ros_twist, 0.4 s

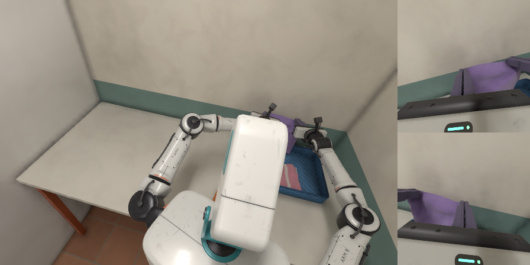R 834 -50 259, 85 43 -31, 45 -89 0, 2. L 782 104 262, 92 14 -37, 15 -99 0, 2. Base. Camera -123 -17 887, 63 36 -69, 55 -83 7

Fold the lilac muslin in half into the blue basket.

right_twist: {linear: {x: -0.001, y: 0.001, z: -0.034}, angular: {x: -0.03, y: 0.01, z: 0.01}}
right_gripper: {position: 0.002}
left_twist: {linear: {x: -0.002, y: -0.001, z: -0.035}, angular: {x: 0.00, y: 0.01, z: 0.00}}
left_gripper: {position: 0.000}
cmd_vel: {linear: {x: 0.000, y: 0.000}, angular: {z: 0.000}}
